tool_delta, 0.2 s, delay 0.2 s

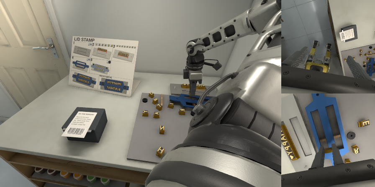R 249 341 499, 14 99 -4, -20 -1 -98, 21. L -271 3 155, 0 100 0, 58 0 82, 110. Base. Head -55 35. Camera 1279, 0 58 82, 100 0 0

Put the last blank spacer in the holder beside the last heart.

R568412509502501495491 L500500500 B500500500
